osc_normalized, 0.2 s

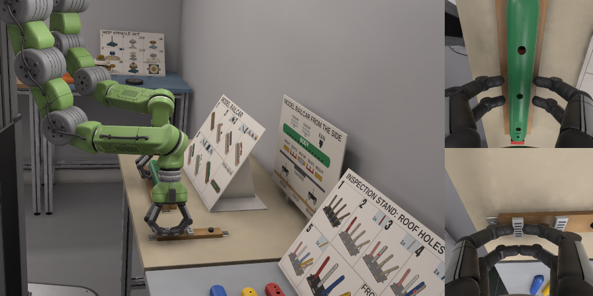R 513 -378 14, 7 -25 -96, 97 26 0, 11, tips 18 -14 129, 18 13 130, -18 6 127, -18 -7 127. L 441 -47 35, 1 0 -100, 96 27 1, 43, tips 18 29 131, 18 -29 130, -18 -29 130, -18 30 130. Base. Camera 589 -1543 681, 3 94 -33, 100 0 9

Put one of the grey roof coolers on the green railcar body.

[0.000, 0.000, 0.000, 0.000, 0.000, 0.000, 1.00, 0.000, 0.000, 0.000, 0.000, 0.007, 0.002, 0.000, 0.007, 0.006, 0.000, -0.007, 0.005, 0.000, 0.000, 0.000, 0.000, 0.000, 0.000, 0.28, 0.002, 0.008, 0.002, 0.000, 0.000, 0.000, 0.000, 0.000, 0.000, 0.000, 0.000, 0.000, 0.000, 0.000, 0.000]
